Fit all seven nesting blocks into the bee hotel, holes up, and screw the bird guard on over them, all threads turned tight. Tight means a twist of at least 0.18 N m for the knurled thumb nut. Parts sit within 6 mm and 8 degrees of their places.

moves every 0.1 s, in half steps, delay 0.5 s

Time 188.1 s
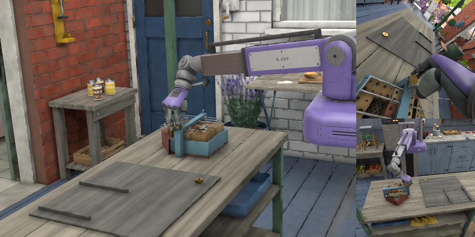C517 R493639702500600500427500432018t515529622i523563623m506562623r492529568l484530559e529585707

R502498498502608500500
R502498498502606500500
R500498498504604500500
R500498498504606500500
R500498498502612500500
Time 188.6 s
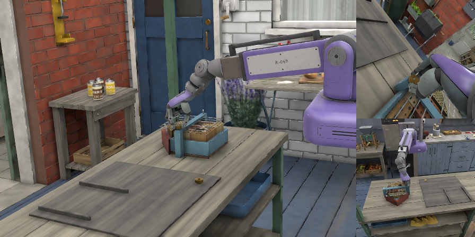C517 R494639702501600500402501521018t515530621i523564622m506563623r492529565l483531557e540584687

R500498500502620498500
R500498500502626498500
R500498500502628498500
R502498500500626498500
R500498500500626498500
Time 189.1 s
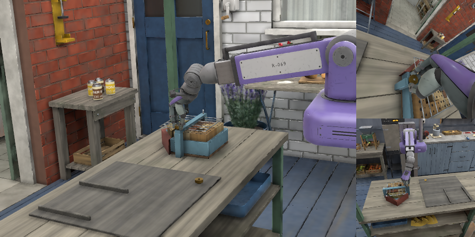C517 R494640702500600499466501594018t515530621i524564623m506563623r492528564l483531556e529584666

R500498500500626496500
R500498500498618496500
R502498500498600498500
R502498500498576498500
R502498500498542498500
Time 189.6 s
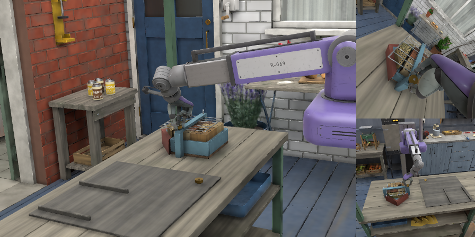C517 R494640702499600500566501575018t515530621i523564622m506563623r492528564l483531556e501585669

Rt500512497
R502498500500502500500
hold
Rt501511497i499495499l500500501
Rt500505499i500498500m500497499r500500499l500500501
